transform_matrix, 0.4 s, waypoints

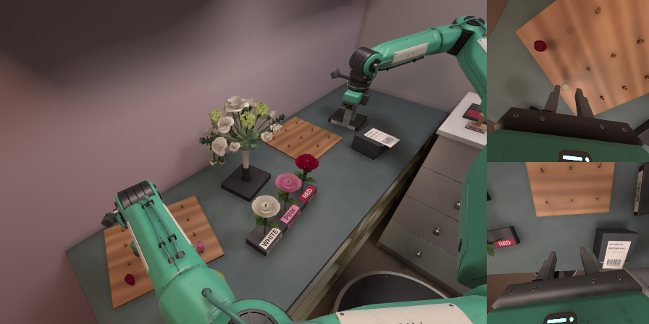R 483 -303 196, 0 0 -100, -10 -100 0, 47. L 732 393 79, 0 -1 -100, 37 -93 1, 31. Base. Camera 349 553 687, 44 -62 -65, -83 -56 -3
right matrix: 0.995 -0.096 -0.001 0.483 -0.096 -0.995 -0.002 -0.303 -0.001 0.002 -1.000 0.196; gripper: 0.047
left matrix: 0.931 0.366 0.000 0.732 0.366 -0.931 -0.006 0.393 -0.002 0.006 -1.000 0.079; gripper: 0.031
base: 0.000 0.000 0.000

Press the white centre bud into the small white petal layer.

right matrix: 0.995 -0.096 -0.001 0.483 -0.096 -0.995 -0.003 -0.302 -0.001 0.003 -1.000 0.196
left matrix: 0.931 0.366 0.007 0.731 0.366 -0.931 -0.003 0.398 0.005 0.005 -1.000 0.050
